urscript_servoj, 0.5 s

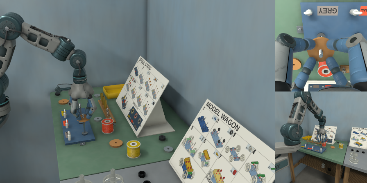R joints 33 -37 17 111 0 52 -54, 560 -68 914, 1 0 -100, 54 84 0, 38, tips 0 -29 156, 28 0 156, 0 28 156, -29 0 156. Torso joints 569. Base. Camera 698 -1315 1544, 8 92 -39, 100 -9 0
servoj([0.5723, -0.6372, 0.2936, 1.9315, 0.0078, 0.9096, -0.9386])
rq_move(195)
set_thumb([0.000, -0.029, 0.156])
set_index([0.028, 0.000, 0.156])
set_middle([0.000, 0.028, 0.156])
set_ring([-0.029, 0.000, 0.156])
set_torso([0.569])
set_base([0.000, 0.000, 0.0000])

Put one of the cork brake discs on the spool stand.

servoj([0.5713, -0.6353, 0.4195, 1.9800, 0.0066, 0.7355, -0.9378])
rq_move(219)
set_thumb([0.000, -0.023, 0.154])
set_index([0.019, 0.000, 0.153])
set_middle([0.000, 0.018, 0.152])
set_ring([-0.019, 0.000, 0.152])
